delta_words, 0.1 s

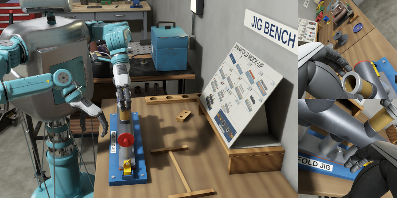R -211 602 1008, 0 100 0, 93 0 -37, 69, tips 15 4 124, 21 88 126, 4 89 125. L -96 478 981, 3 100 1, -27 0 96, 48, tips 15 -15 125, 22 -78 125, 4 -79 126. Base. Camera 713, 0 43 90, 100 1 0

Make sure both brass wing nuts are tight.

R right 0 open 1t500500500i500500500m500500500 L right 0 open 9t500504500i500495500m500496500 B500500500
